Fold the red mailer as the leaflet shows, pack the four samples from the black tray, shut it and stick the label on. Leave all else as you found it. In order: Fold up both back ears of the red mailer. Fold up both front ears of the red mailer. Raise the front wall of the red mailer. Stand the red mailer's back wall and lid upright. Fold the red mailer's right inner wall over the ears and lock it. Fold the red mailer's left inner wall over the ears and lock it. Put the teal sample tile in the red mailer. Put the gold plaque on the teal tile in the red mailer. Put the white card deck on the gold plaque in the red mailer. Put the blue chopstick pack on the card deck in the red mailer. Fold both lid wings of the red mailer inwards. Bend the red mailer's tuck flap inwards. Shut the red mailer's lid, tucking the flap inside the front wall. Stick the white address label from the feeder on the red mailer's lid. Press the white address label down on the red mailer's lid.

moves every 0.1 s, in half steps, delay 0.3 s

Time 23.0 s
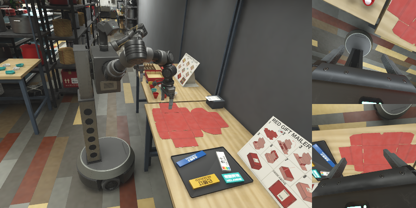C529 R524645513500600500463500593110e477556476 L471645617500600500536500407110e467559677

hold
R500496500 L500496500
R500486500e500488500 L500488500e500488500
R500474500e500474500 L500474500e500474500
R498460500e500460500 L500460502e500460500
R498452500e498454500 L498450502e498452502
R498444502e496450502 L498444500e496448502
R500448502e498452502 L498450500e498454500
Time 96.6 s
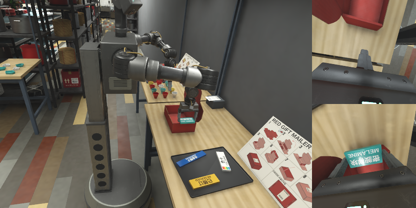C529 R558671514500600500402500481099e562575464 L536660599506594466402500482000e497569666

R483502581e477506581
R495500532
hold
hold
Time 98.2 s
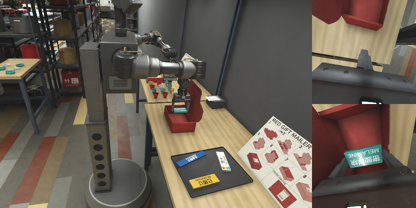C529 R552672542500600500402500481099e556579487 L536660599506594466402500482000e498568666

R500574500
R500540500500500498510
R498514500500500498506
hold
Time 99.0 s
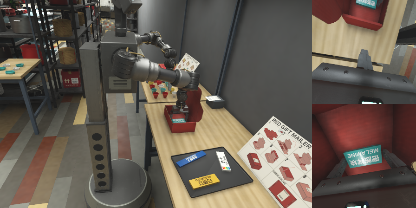C529 R552696542501600500402501482105e551595491 L536660599506594466402500482000e498569666

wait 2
R500448500e514462494
R498398498e527424485
R500368492
R501380476
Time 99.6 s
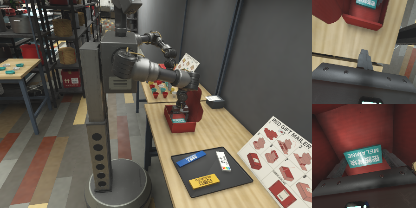C529 R552696542501600500402501482105e552592490 L536660599506594466402500482000e498569666

R508418436
R516462396500496502461
R521490371500480502500e526478381
R521500365498460502500
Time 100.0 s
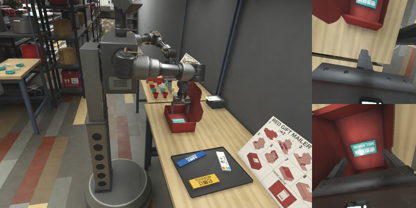C529 R553672539501600500402501482105e558576482 L536660599506594466402500482000e497569666

R517502367498448502500
R517502369498444500500
R517502373500442500500e492480382
R519504371500440502500
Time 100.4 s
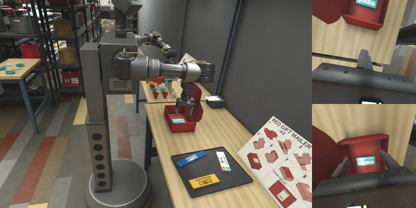C529 R556669514501600500407501464075e562572457 L536660599506594466402500482000e497569666

R521504371500442502500
R521506371498442500500
R519504371498440500500e464482393
R519504373498440500500
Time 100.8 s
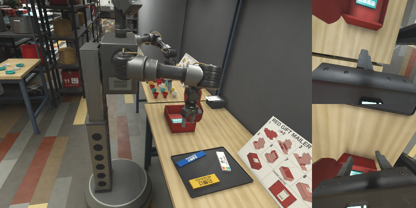C529 R560670488500600501429501429066e559569432 L536660599506594466402500482000e497569666

R521504373500442500500e448498392
R519506369500440500500e440510394
R521506371500440500500
R521506371500440500500e437508416 Le502498500
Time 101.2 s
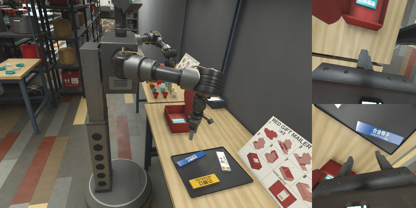C529 R564671461500600500464500407066e550567410 L536660599506594466402500482000e498569666

R520504375500440500500e441510428
R519504373498442500500
R521504373498456498500e446508448
R518506379500470500500
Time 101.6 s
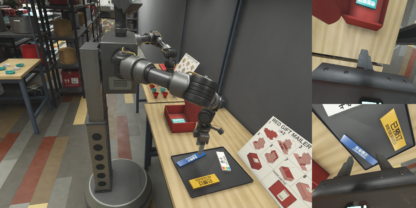C529 R568672435500600501505501400066e537569392 L536660599506594466402500482000e498568666

R511502420500484500500
hold
hold
hold
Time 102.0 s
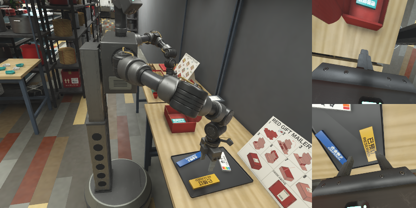C529 R572673410500600501533501405066e528570384 L536660599506594466402500482000e498568666

hold
R500544502
R500586504
R498602504
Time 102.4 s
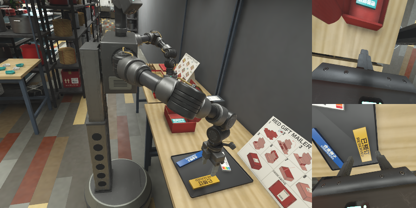C529 R572673409500600500534500406066e528569384 L536660599506594466402500482000e498568666

R502588502
R500564500
R498540500
R500516500
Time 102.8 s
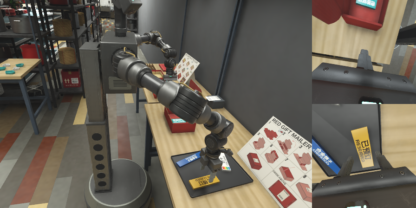C529 R572689409500600500534500406066e532579388 L536660599506594466402500482000e498568666

R500506500
hold
R500500500500500500460
R500498500500500500460
